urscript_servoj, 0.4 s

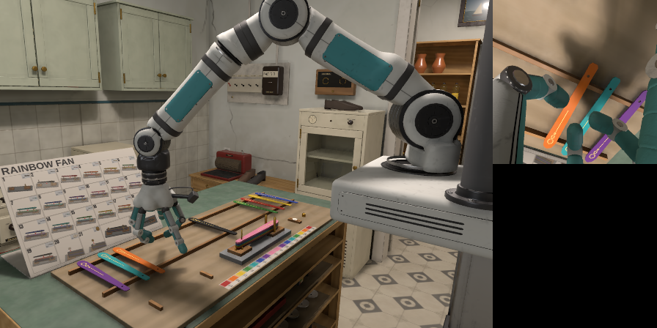R joints -27 50 88 -1 43 -34, 593 270 100, 0 -2 -100, 47 88 -2, 30, tips 0 -23 133, 112 -36 130, 13 19 133, -14 19 132, -112 -36 130. Torso joints 820. Base. Camera -70 803 480, 58 -79 -21, -81 -59 2
servoj([-0.4723, 0.8711, 1.5277, -0.0164, 0.7522, -0.5978])
rq_move(206)
set_thumb([0.000, -0.023, 0.133])
set_index([0.112, -0.036, 0.130])
set_middle([0.013, 0.019, 0.133])
set_ring([-0.014, 0.019, 0.132])
set_little([-0.112, -0.036, 0.130])
set_torso([0.820])
set_base([0.000, 0.000, 0.0000])

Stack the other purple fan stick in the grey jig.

servoj([-0.5667, 1.1148, 1.1473, -0.0023, 0.8803, -0.9090])
rq_move(207)
set_thumb([0.000, -0.023, 0.132])
set_index([0.113, -0.037, 0.128])
set_middle([0.013, 0.018, 0.132])
set_ring([-0.013, 0.018, 0.132])
set_base([0.000, 0.000, 0.0004])
